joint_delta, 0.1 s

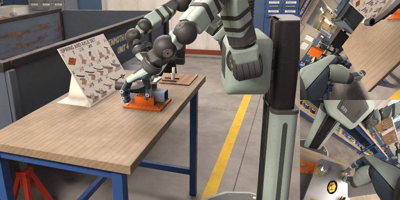R joints 133 17 34 91 -3 -68 -109, 439 -62 940, -3 3 -100, -65 76 4, 6, tips 11 27 104, 14 53 105, 6 38 53, -9 36 47. L joints 167 10 -44 116 -36 -22 -38, 433 380 998, 0 0 -100, -97 25 0, 40, tips 37 -22 103, 17 -75 105, 6 -75 107, -11 -74 102. Torso joints 635. Base. Camera 278 1467 1388, 10 -94 -34, -99 -10 -3

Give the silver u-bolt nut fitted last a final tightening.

R506499496503496498492499t500499500i501500500m500500500r500500500 L500500500500500500500499t500500500i500501500m500501500r500499500 B500500500
